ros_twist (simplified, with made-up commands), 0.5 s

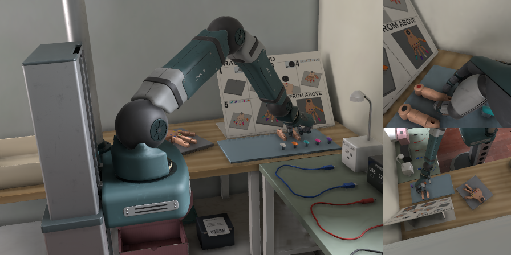R 617 487 29, 1 61 -79, 100 -1 0, 12, tips 15 27 124, 15 66 125, 6 43 74. Base. Camera 23 -950 591, 14 94 -32, 98 -17 -6

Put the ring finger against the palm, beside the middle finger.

twist: {linear: {x: 0.000, y: 0.001, z: -0.008}, angular: {x: 0.00, y: 0.00, z: 0.00}}
gripper: {position: 0.011}
thumb: {thumb_x: -0.001, thumb_y: 0.004, thumb_z: 0.000}
index: {index_x: 0.000, index_y: -0.004, index_z: 0.000}
middle: {middle_x: 0.000, middle_y: 0.000, middle_z: 0.000}
cmd_vel: {linear: {x: 0.000, y: 0.000}, angular: {z: 0.000}}
